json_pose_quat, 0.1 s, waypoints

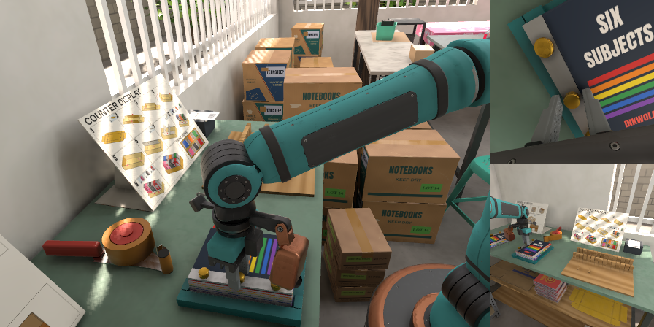R 667 61 888, 0 0 -100, -50 -86 0, 29. Base. Camera 669 472 1369, -5 -86 -51, -99 9 -5
{"arm": {"position": [0.667, 0.061, 0.888], "rotation": [0.001, -0.966, 0.260, -0.001], "gripper": 0.029}, "base": [0.000, 0.000, 0.000]}

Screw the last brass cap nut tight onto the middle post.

{"arm": {"position": [0.668, 0.061, 0.890], "rotation": [0.001, -0.965, 0.261, -0.001], "gripper": 0.014}, "base": [0.001, 0.000, 0.000]}
